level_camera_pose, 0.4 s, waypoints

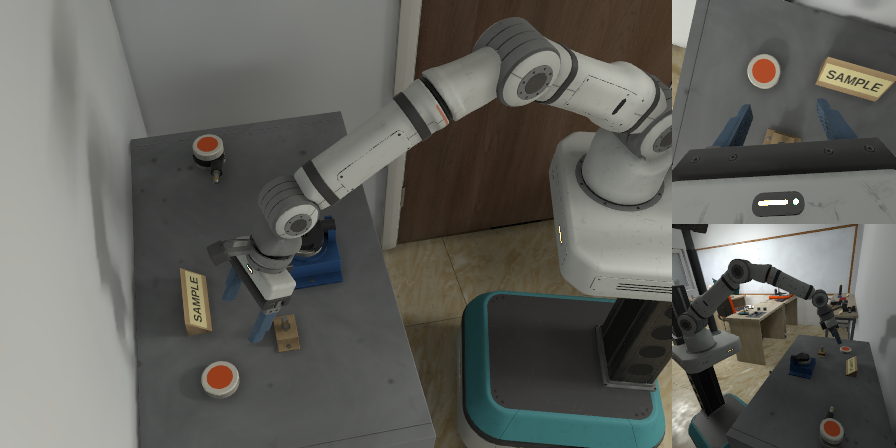R -147 991 615, -36 91 -22, -53 -1 85, 78. Base. Camera 1094, 0 78 63, 100 0 0
R463748404464591478447499585078 B500500500

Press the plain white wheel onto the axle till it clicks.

R456756389462590479452499587079
